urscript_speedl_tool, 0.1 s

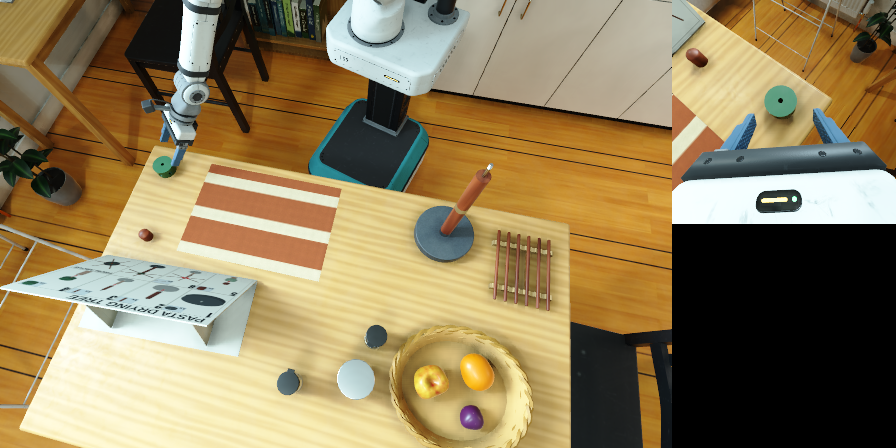R -490 903 600, -53 79 -30, -49 0 87, 82. Base. Camera 1719, -2 93 38, 100 2 0

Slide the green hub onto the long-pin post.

speedl(in_tool([0.006, -0.009, 0.079, 0.00, 0.00, 0.00]), a=5)
rq_move(64)
set_base([0.000, 0.000, 0.00])
